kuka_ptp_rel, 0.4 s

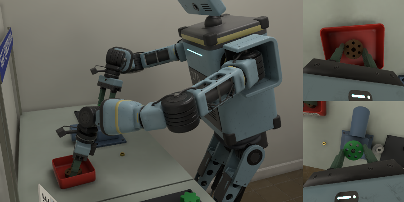R joints 85 28 -67 105 -117 91 38, 502 -74 154, 28 18 -94, 52 -85 -1, 56. L joints 88 31 -88 73 -117 63 43, 636 214 22, 36 -3 -93, -6 -100 1, 55. Torso joints 483. Base. Camera 575 1161 570, -21 -93 -31, -98 22 0

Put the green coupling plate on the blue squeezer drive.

R: PTP_REL {A1 -0.97, A2 0.14, A3 -0.57, A4 -0.09, A5 -0.98, A6 -0.96, A7 -0.12}
R: GRIP(46.2)
L: GRIP(45.4)
